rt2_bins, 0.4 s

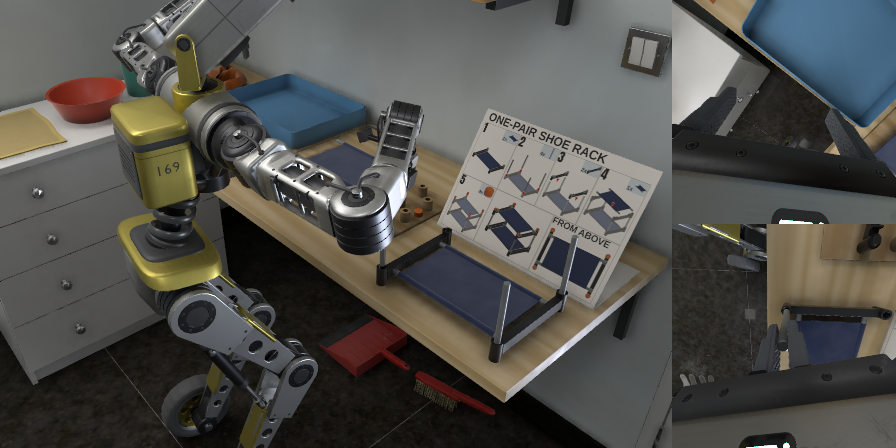R 288 -294 184, -7 16 -99, 91 41 0, 11. L 344 593 262, 18 23 -96, 55 -83 -10, 110. Base. Camera -345 -1169 859, 43 72 -55, 85 -52 -1

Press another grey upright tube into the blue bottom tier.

0 128 128 113 128 128 128 255 128 128 128 128 128 128 0 128 128 128
